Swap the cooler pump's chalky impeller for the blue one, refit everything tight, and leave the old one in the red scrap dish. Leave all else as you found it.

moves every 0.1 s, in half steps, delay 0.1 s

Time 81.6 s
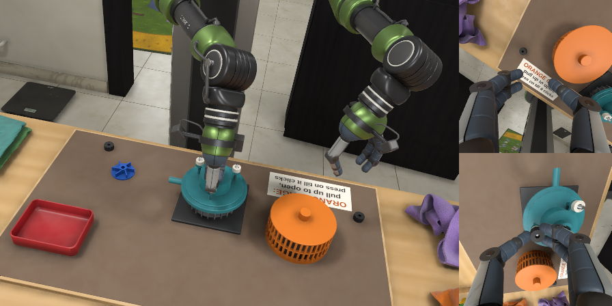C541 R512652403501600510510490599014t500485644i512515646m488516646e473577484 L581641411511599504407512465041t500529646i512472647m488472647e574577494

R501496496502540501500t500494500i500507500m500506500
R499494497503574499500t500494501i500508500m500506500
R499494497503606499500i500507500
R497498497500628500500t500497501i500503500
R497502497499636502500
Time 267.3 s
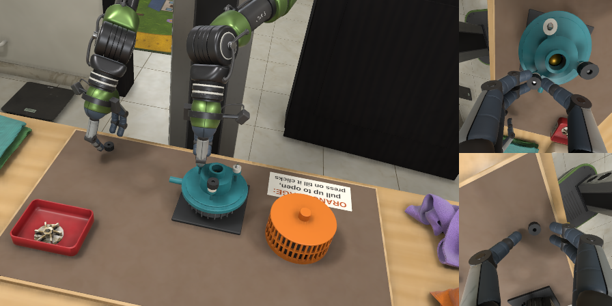C541 R449672453505599509544489589045t500469645i512530647m488530647e459579537 L505652422501599510497510401012t500516645i512486646m488486646e552578500

hold
hold
hold
R501518496500502500500t500508500i500491500m500492500 Lt500496499i500504499m500503499
R501532496t500512500i500488500m500488500 L503504499502496501500t500501500i500501500m500501500
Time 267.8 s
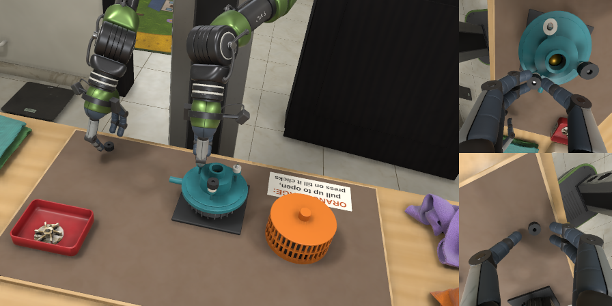C541 R449672453505599509544489589045t500469645i512530647m488530647e459579537 L505652422501599510497510401012t500516645i512486646m488486646e552578500

R501536496t500512500i500488500m500488500 L503500499502482501500t500501500i500498500m500498500
R503528499t500512500i500487500m500488500 L503496497502460501500t500502500i500497500m500497500
Rt500502499i500498499m500499499 L503492499502424501500t500503500i500496500m500496500
Rt500505499i500496499m500496499 L503492499502390501500t500504500i500494500m500495500
Rt500509497i500494498m500494498 L501496498502370501500t500504500
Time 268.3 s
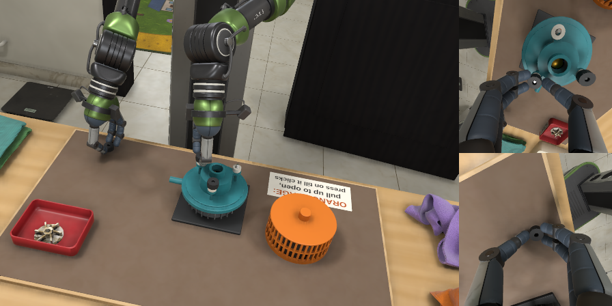C541 R449677452505599509545490589017t500482646i512516647m488516647e459580534 L506651422498599511520511403019t500519645i512484646m488483647e551577499

Rt500511497i500492498m500492498 L501500496502364501500
L501504496502364501500i500498500
L501506498501364503500m500499500
L501506498501364503500
L501504498501364504500
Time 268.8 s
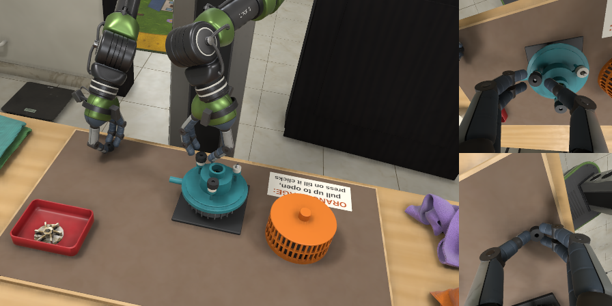C541 R449677453505599509545490589013t500485645i512514646m488514646e459580535 L506650422488599504593513467027t500523645i512479646m488479647e544573490

L501504498501364504500
L501506498501364504500
L499506497499364502500
L499506497499364502500
L499504497500364500500
